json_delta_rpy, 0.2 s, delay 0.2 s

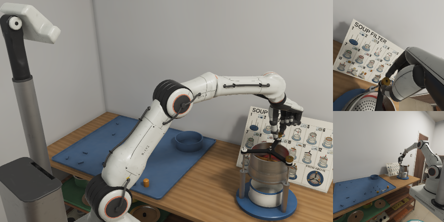R 825 -142 281, 0 0 -100, 100 1 0, 14, tips 21 42 177, 22 89 178, 10 64 99, -14 59 88, -31 58 79. Base. Camera -442 -795 1036, 63 65 -42, 71 -71 -4

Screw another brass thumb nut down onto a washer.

{"arm": {"grip": 0.06, "thumb": {"thumb_x": -11.5, "thumb_y": 6.7, "thumb_z": 0.2}, "index": {"index_x": 11.6, "index_y": -5.9, "index_z": 0.1}}}
